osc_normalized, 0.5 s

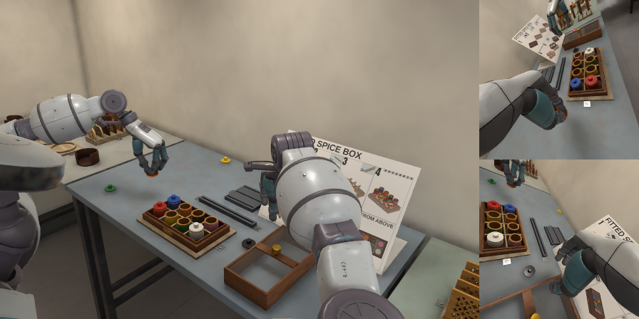R 773 110 944, 0 0 -100, 45 89 1, 52, tips 21 22 154, 34 94 155, 9 94 155. L 580 548 920, 0 2 -100, -74 67 1, 1, tips 22 -46 152, 30 -63 153, 6 -70 155. Base. Camera 238 -608 1511, 47 77 -43, 86 -51 1

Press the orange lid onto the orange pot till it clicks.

[0.000, 0.000, 0.000, 0.000, 0.000, 0.000, 0.12, 0.000, 0.000, 0.000, 0.000, 0.000, 0.000, 0.000, 0.000, 0.000, 0.155, -0.696, -0.008, 0.000, 0.000, 0.000, 1.00, 0.000, 0.000, 0.000, 0.000, 0.000, 0.000, 0.000, 0.000, 0.000, 0.000, 0.000, 0.000]
